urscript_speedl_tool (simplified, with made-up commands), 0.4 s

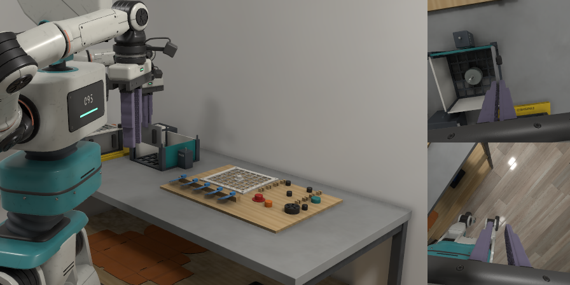R -169 331 1178, 0 100 0, -23 0 -97, 26. L -238 511 2033, 0 100 -1, -70 0 -72, 4. Base. Camera 1521, 0 27 96, 100 -2 0

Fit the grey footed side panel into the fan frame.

right: speedl(in_tool([0.000, 0.000, 0.000, 0.00, 0.00, 0.00]), a=5)
right: rq_move(203)
left: speedl(in_tool([0.000, 0.000, 0.073, 0.00, 0.00, 0.00]), a=5)
left: rq_move(255)
set_base([0.000, 0.000, 0.000])
